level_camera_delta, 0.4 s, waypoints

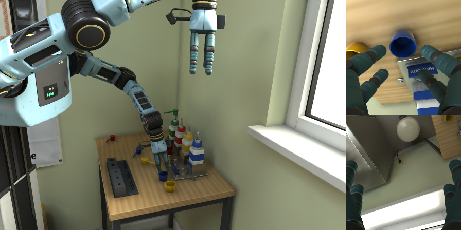R 73 80 670, 0 100 0, 7 0 100, 112, tips 19 -66 131, 19 66 131, -19 66 131, -19 -66 131. L -22 571 1024, 23 97 2, -7 0 100, 42, tips 19 29 131, 19 -29 131, -19 -29 131, -19 29 131. Base. Camera 642, 1 31 95, 100 -4 0

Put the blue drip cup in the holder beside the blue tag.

R499500500500500500500 L498542499500500500490t500495500i500506500m500505500r500494500 B500500500
